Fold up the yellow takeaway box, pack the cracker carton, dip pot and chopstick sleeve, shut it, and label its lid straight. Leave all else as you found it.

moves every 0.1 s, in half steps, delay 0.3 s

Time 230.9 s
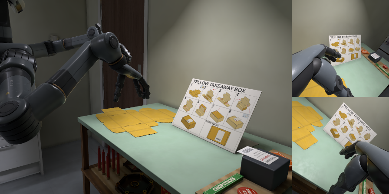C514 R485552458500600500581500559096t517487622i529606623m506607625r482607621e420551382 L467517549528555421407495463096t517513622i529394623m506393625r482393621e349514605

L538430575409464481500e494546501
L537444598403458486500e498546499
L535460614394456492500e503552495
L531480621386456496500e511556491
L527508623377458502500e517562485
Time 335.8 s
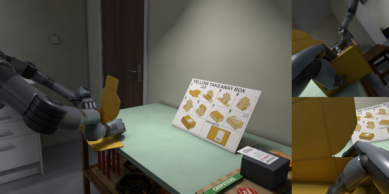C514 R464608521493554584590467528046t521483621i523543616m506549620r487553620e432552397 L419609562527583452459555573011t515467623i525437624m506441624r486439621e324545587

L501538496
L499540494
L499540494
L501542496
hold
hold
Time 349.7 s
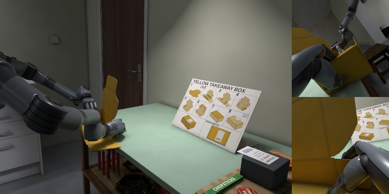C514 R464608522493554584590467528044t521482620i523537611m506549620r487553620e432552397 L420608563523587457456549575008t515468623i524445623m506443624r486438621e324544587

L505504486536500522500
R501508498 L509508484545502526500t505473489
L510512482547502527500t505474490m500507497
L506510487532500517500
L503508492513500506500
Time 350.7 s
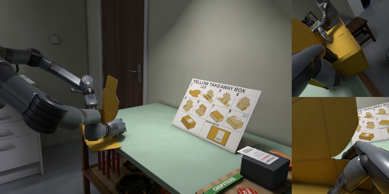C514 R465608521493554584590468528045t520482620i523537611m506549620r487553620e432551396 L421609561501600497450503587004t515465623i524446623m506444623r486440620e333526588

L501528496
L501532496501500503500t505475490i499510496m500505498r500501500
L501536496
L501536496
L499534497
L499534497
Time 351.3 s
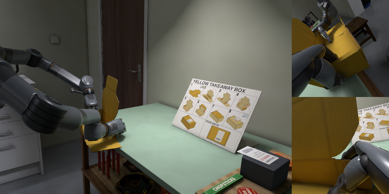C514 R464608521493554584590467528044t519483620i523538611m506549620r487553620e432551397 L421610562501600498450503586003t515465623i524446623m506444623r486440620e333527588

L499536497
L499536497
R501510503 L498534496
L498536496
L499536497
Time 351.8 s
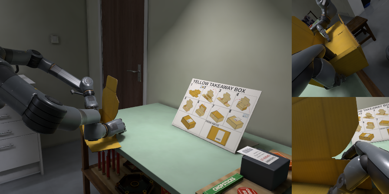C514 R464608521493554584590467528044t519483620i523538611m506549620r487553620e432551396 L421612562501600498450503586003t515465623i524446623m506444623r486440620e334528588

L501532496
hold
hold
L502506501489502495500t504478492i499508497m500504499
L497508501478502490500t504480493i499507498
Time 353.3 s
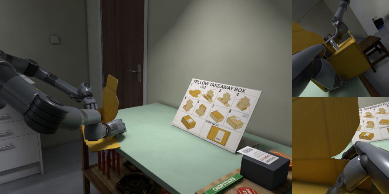C514 R464608522493554584591468528044t522483620i523537611m506549620r487553620e432551397 L421608562523588459457547577012t514473624i524445623m506443623r486440621e324543587

L501498498
hold
R500500500500500500500 L500500500500500500500
hold
hold
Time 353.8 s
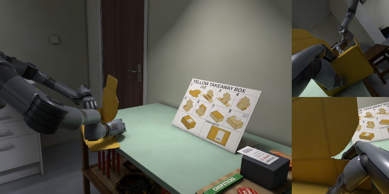C514 R464608522493554584590468528044t522482620i523537610m506549620r487553620e432551397 L420607563526584453459554574012t514471624i524443624m506442624r486439621e324545586

hold
hold
L501492498492500497500
L503484499489498495500
L503486499t506478493i499507498m500502499
L500492500493500495500
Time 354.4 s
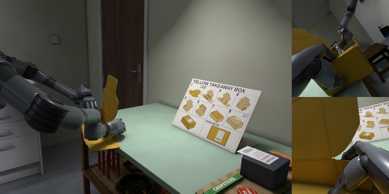C514 R464608522492554584591469528044t519483620i523537610m506549620r487553620e432551397 L421607563526585453459553574012t514471624i524443624m506442624r486439621e324545586

L500496500
hold
hold
L498502499
L498508499
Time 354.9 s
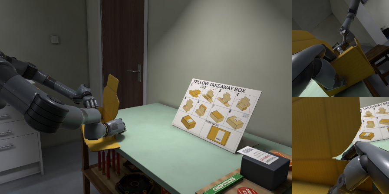C514 R464607522492554584591469528044t520483620i523537611m506549620r487553620e432551397 L421605563527583452459555573013t515472624i525442624m506442624r486438621e324545586

L500512500t506478494m500502499r500502499
L500512500
L501512498i499507498
L499512497t505479494
L499516497
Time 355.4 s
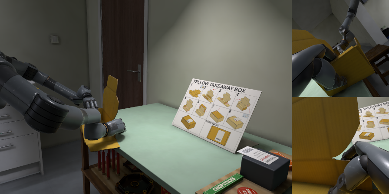C514 R464608522492554584591469528044t519482620i523537611m506549620r487553620e432551397 L421608563528583452459556572012t515472624i524443624m506442624r486438621e324547586

L501522498
L501528498
L499532497
L499534497t503481495m500503499
L499536497
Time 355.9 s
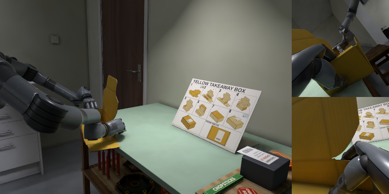C514 R464607522493554584591468528044t518483620i523537611m506549620r487553620e432551397 L421609563529583451460556572012t515470624i525440624m506443624r486438621e325548585

L499538497
L501540496
L501540496
L501540496
hold
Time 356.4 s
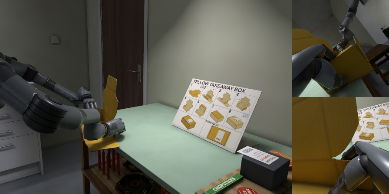C514 R464607521493553584591468528044t518483620i523538611m506549620r487553620e432551397 L421609563529583452460556572011t515468623i525438625m506442624r486437621e325548585

hold
R509496494t499500500 L501528496
R514488483t500499500i500499500 L501516496496502502500t504482495i499512497r500503499
R522486462t500499500i500501500 L503508492505504506500
R527488443t499500500i500501500 L504502488519508511500
R530486426t499501500i500502501m500501500r500501500 L504500481542516524500
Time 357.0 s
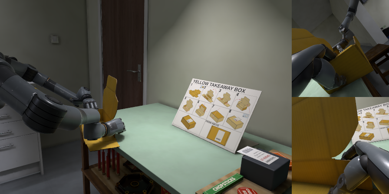C514 R464606520493554584591468528043t518484621i523537611m506549620r487553620e432549395 L421609563528583452460556572011t515468623i525439624m506442624r486437621e325548585

R528486414t499503501i500505504m500503501r500502500 L504498481558518533500i500505499m500504498
R518482400t499507502i501518509m500511503r499508501 L503494492543504522500t502484495i499507498m500506498
R503480400502498501500t499510502i502523510m500517504r499512501 L499496502516488509500i499508497
R484484431502488508500t499510502i502526508m500519503r499516501e441498445 L494500505502482501500m500506498
R468490466499476516500t500509501i502523505m500519502r498517501 L494500505498484499500
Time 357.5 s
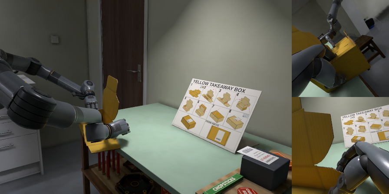C514 R471603502493554584590468528045t518485621i523542614m506552620r487555620e424541380 L422609561507598480461521590005t516464623i524443624m506442624r486439620e332533587

R467496475496472519500t500507501i501516503m500513501r499513500e402602469 L498500503498484499500r500501500
R467500460493468524500t500506500i501509501r499508500e393620482 L500500500500482500500
R462500442492464529500t500505500m500503500e426578495 L499500497500482500500
R452490447497456529500t500505500i500502500e471528499 L501500498500488500500
R450490456497456529500t500504500e499504502
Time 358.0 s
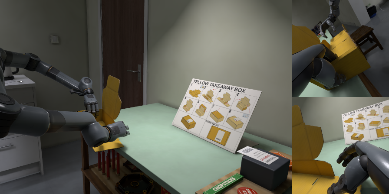C514 R465600487472554579587480544062t517499624i526577625m506578625r485578621e403554370 L421609562509598483447519583005t515465623i524444624m506442624r486439621e326532589

R468494476496470519500t500505500
R488496492500488507500t500505500
Rt500505500
Rt500505500
Rt500505500
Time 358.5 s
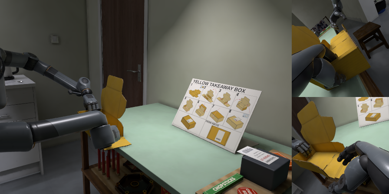C514 R454598474439548563572500570057t517507624i527580625m506580625r484580621e400557370 L421609562510598484442518579005t515465623i524444624m506443624r486439621e325532590

hold
R501500503 L498500499
R501498503
hold
hold
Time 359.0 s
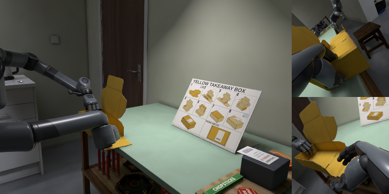C514 R453598474438547563572500570050t517513624i527580625m506580625r484580621e400557370 L421609562510598484442519579005t515465623i524444624m506443624r486439621e325532590

hold
L500500500500494500500
L500498500500490500500
L500498500500490500500
L501500503500490500500t501484494i500506498r500502499
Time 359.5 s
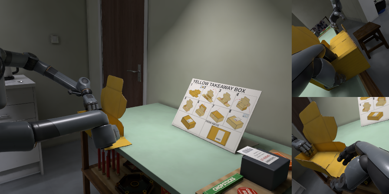C514 R454598475438547563572500570050t517513624i527580625m506580625r484580621e400557370 L421609562510598484440519578005t515465623i524444624m506443624r486439621e324531590

hold
L500500500500496500500
hold
hold
L500494500t501488496i500505498m500505498r500501500
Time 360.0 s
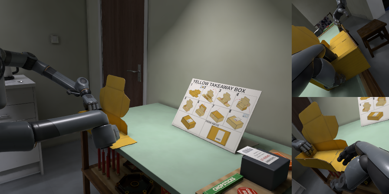C514 R454598475438547563572500570050t517513624i527580625m506580625r484580621e400557370 L421609562511598485435519574005t515464623i524444624m506443624r486440620e323531590

L500486500498502499500t500496499i500502499m500502499
L502468497496508495500t500501500i500499500m500499500r500499500
L505448493496512492500t500501500i500499500
L505426493504506501500t500501500i500498500m500498500r500497500
L502418494515494510500t500502500i500498500m500497500r500497500
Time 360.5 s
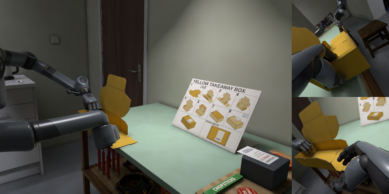C514 R454598475438547563572500570050t517513624i527580625m506580625r484580621e400557370 L421605561512598484437520575007t515466623i524443624m506442625r486440620e322530590

L503436495510476502500t500505500i501494500m500494500r499494500
L503466492500464490500t501508500i501492500m500492500r499493500
L501488491489462470500t502506500r500496500
L501496491486464454500t502503500
L501502491486464454500e414586494
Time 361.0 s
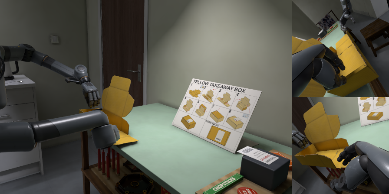C514 R454598474438547563572500570050t517513624i527580625m506580625r484580621e400557370 L423588560519598490426521564022t515473623i525435624m506434625r486432620e318518592

L505502486487464459500r500500501e427600483
L510504478489460470500
L522504462487450491500
L536500445487442508500
L545498429488438521500
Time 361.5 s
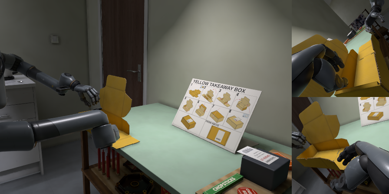C514 R453598475438547563572500570050t517513624i527580625m506580625r484580621e400557370 L425588556552585491423551537026t517475623i525433624m506432625r485431621e299539589

L543502428488442531500
L528508449492458540500
L515520474495474550500
L512544494492486565500
L511566498488492574500
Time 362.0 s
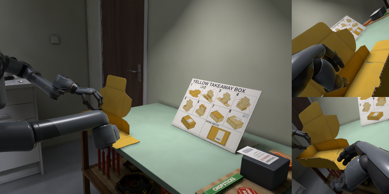C514 R454598475438547563572500570050t517513624i527580625m506580625r484580621e400557370 L435589541531595504406531486026t517475623i525433624m506432625r485431621e320543588

L511574498488494567500
L508570498489496551500
L503556499493498527500
L497542501497500508500
L496534499
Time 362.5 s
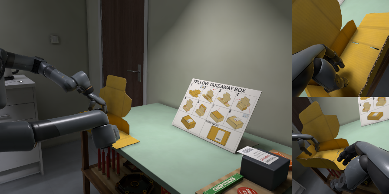C514 R454598475438547563572500570050t517513624i527580625m506580625r484580621e400557370 L435605540478598496405478479026t517475623i525433624m506432625r485431621e343537582

L500526500
L501520498
L500516500i500499501
Li500497501
L496514499i500495502m500497501
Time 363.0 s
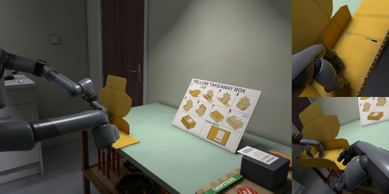C514 R453598475438547563572500570050t517513624i527580625m506580625r484580621e400557370 L435612540475597495405475479024t517475623i525435623m506434624r485431621e345541580

Li501494502m500496501
Li501493502
R500504500502498504500t499504500i500496500m500496500r500496500 Li501492502m500496502
R493518500509496511500t499509500i499490500m500491500r501490500 L496518499m500496502
R477532506516496519500t500502500i500498500m500499500r501494500 L496522499i501491502m500496502
R447536524520502521500i500498500m500499500r500498500 Li501490502m500495502
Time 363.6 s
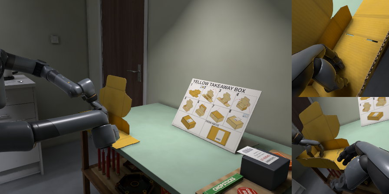C514 R453598475438546563571500570048t517514624i526579625m506579625r485579621e400558370 L436612540476597495405476479023t517475623i525436624m506433624r485431621e345541580

R429532546517506517500t500503500i500496500m500495500r500497500 Li501489503
R440522566m500495500 Li501488503m500494503
R475510575503502502500t500505500m500495500e515516520 Li501487503m500493503
R524506570i500497500m500499500 Li501487502
R559506563t501508498i500495498m500497499 Li501486502
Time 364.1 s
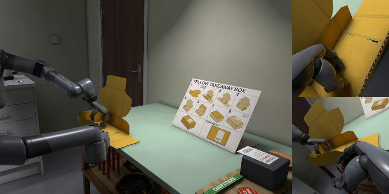C514 R440605483433528569572500569034t517520624i526570625m506571625r485570621e393569375 L436612540477597495405476479023t517475623i525436624m506433624r485431621e345541580

R563504563t500502500i500501500m500499500 Lm500493502
R542502566i500502500 Li501485502
R506500562m500503501 Li501484503
R477500557i500505501 Li502483503
R465500554i500504501e512498508 Lm500492503
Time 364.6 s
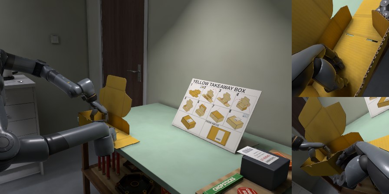C514 R449606501433527569572500569025t517525623i525565624m506568624r485569621e405574387 L436612540477597495405476479024t517475623i525435624m506433624r485431621e344541580

R469502549i500503501e513498509 Li502482503
R475502543498500499500 Li502482502
R482502536 Li502481502
R492502522i500499500
Li502480502
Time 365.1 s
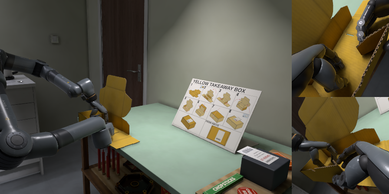C514 R442605514433527569572500569030t517524624i526571625m506569625r485569621e409575391 L435612540477597495405476479025t517475623i525435624m506432624r485431621e344541580

Rt500502500
Ri500498499 Li502480502m500493503
Rt500503499 Li502479502
hold
R506504502 Li502479502
R509506501t501503500 Li502478502
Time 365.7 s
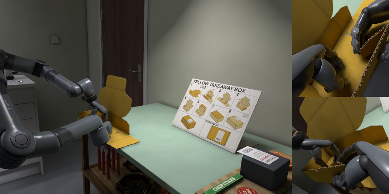C514 R440605517434528569572500569030t517523624i526570625m506569625r485569621e410575392 L435612540477597495405476479025t517475623i525434624m506432624r485431621e344541580

Rt500502500r500499500
R508506503t500505499i500498500m500499500r500495500
Rt500507499m500498500
Rt500506499 Li502478501
Rt499505499
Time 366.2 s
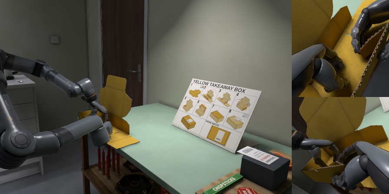C514 R440606517434528569572500569030t517523624i526569624m506569625r486568621e409575393 L435612540477597495405476479026t517475623i525433625m506431625r485431621e344541580

Ri500497500m500496500r500497501 Li502478501
Rm500493497r501493498 Lm500494502
Rm500493497
Ri500498500m500493497r501493497
Rm500493497r501493497 Li502479502m500495502
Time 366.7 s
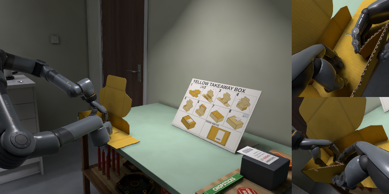C514 R440606517433528569572500569026t517523624i525567625m506564624r486562621e409575393 L435612540477597495405477479027t517475623i525432624m506431625r485431621e344541580

Rm500493496r501493497
Rm500493496r501493497
Rm500494496r501494496
Rm500494497r500494497
Rm500495498r500494496
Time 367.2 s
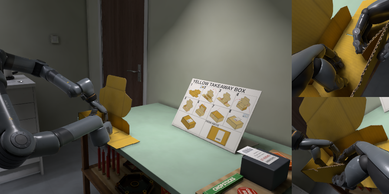C514 R440606517434528569572500569020t517523624i525565625m506554619r487550616e409575393 L435612540477597495405477479027t517475623i525431625m506431625r485431621e344541580

Rm500496500r500494496
Rm500496500r500494496 Li502480501m500496501
Rm500496499r500496497
Rm500498499r500498498
Rr500501500 Li502480502
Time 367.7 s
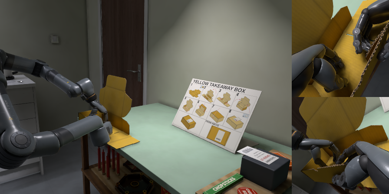C514 R440606517433528569572500569016t517523624i525565625m506547617r488543611e409575393 L435612540477597495405477479027t517475623i525432625m506431625r485431621e344541580

R506504502t500504499r500502501
R507504500t500502500r500501500
R511504498500502500500t500499500r500499500 Lm500497501
R512504496t500499500i500501500m500501500r500500499
R513504495499502502500t500498500i500503500m500502500r500501500
R527504475t500498500i500504500m500503500r500503501
R548504448t500498500m500503500r500503501
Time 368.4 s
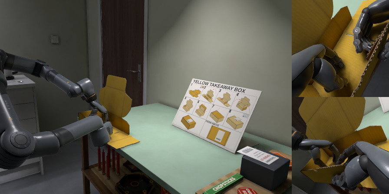C514 R441606516434528570573499569018t517521624i525565625m506546616r488543611e409575392 L435612540477597495405477479026t517475623i525432624m506431625r485431621e344541580

R566500426t500498499 Li502479502
R577496417t500500499m500504502r500504502
R582494435497504498500t500504500m500513505r499511506 Lm500498501
R583492468492510494500t500505500m500515506r499513507e526478498
R593492506482522487500m500512505r499513506e545464502
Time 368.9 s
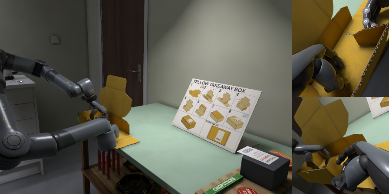C514 R454605501435528570573500568025t517519623i526569625m506551617r487547612e408573389 L435612540477597495405477479026t517475623i525432625m506431625r485431621e344541580

R607496532472534481500t500503500m500507503r499512504e561446506
R613496554473530479500m500504502r499509502e573450531
R616498568480522484500
R606504576484514489500r500503500
R588508580486510493500m500501500 Li502478502m500499501
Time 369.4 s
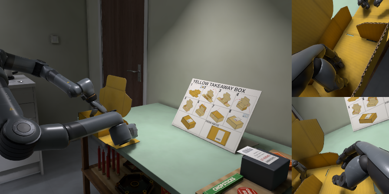C514 R483603505456549575586500551028t517524623i526569625m506568624r486567621e420564392 L435612540477597495405477479026t517475623i525432625m506431625r485431621e344541580

R535512583491506496500
R479516583
R446516543503500499500
R437514496511496505500 Li502477501
R438514474520488514500 Li502477501
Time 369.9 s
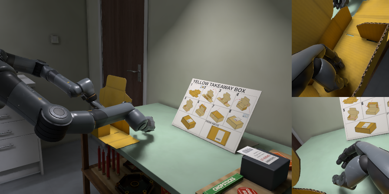C514 R494605523462557573589501546028t517525623i526569625m506569624r485569621e431563411 L436612540477597495405477480025t517475623i525433625m506432625r485431621e344541580

R434512486530478521500t499500500 Li502477501
R438508516531474522500 Li502477501m500499500
R449506542526476518500t499498501
R458504554516484511500 Li502476501
R462504551507494507500t501497501
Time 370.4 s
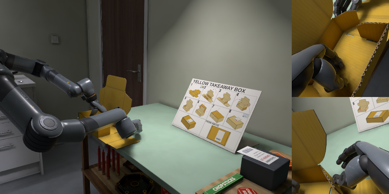C514 R476606522447537576582500557026t516527623i526569625m506569624r485569621e423572407 L435612540477597495405477479026t517475623i525433625m506432625r485431621e344541580

R466504545t501498500e501504513
R471504538e504500508
R483504525500500500500t501500500 Li502476501
hold
Rt501501500
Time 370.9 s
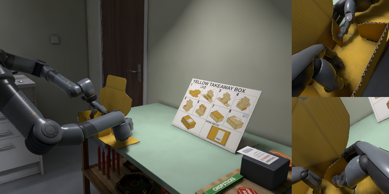C514 R464606535439527575578500563030t516522624i526569625m506569624r485569621e421576415 L435612540477597495405477480026t517475623i525432625m506431625r485431621e344541580

Rt501502500
Rt501505500
Rt501508500
hold
Rt501505500 Lm500500501
hold
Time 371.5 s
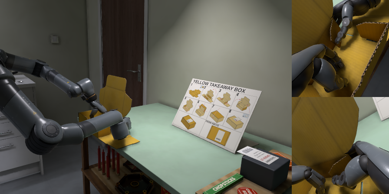C514 R463606535439527575578500563028t517525624i526569625m506569624r485569621e421576415 L435612540477597495405477480026t517475623i525432624m506431625r485431621e344541580

hold
hold
hold
Li502476502
hold
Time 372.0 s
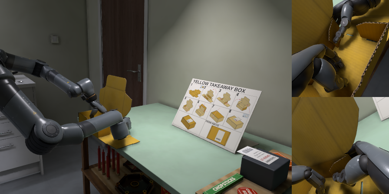C514 R463606535439527575578500563023t518530624i526569625m506569624r485569621e421576415 L435612540477597495405477480026t517475623i525432625m506431625r485431621e344541580

Li502475502m500499500
Lm500500499
hold
R506504502t499496499i500498500m500498500r500498500 Li502475501
R523506482t498494499i500499500m500500501r500500501
R545506456t498494499m500501500r500501500 Li502475500
R560504434494500498500t499496499i500501500m500501500r500501500
R568500423488500492500
R565488416480500484500t500501500e524454451
R556478415469498474500
